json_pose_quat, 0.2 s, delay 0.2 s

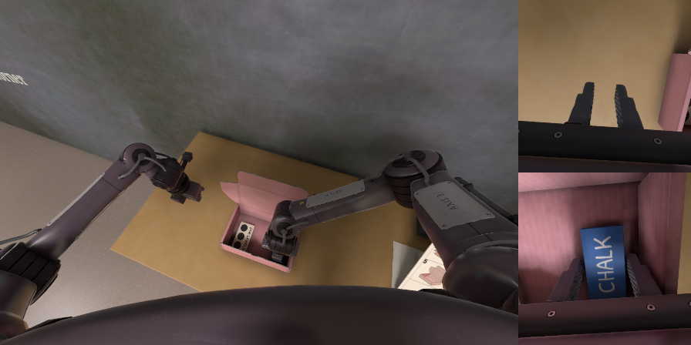R 334 -92 20, 16 -7 -98, -38 -92 0, 52. L 494 199 141, 19 -8 -98, -39 -92 0, 24. Base. Camera 128 -4 803, 57 -4 -82, -7 -100 0
{"right": {"position": [0.334, -0.092, 0.020], "rotation": [0.017, 0.977, -0.194, 0.086], "gripper": 0.052}, "left": {"position": [0.494, 0.199, 0.141], "rotation": [0.019, 0.975, -0.196, 0.101], "gripper": 0.024}, "base": [0.000, 0.000, 0.000]}

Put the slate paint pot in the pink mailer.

{"right": {"position": [0.328, -0.092, 0.082]}, "left": {"position": [0.495, 0.199, 0.141]}}
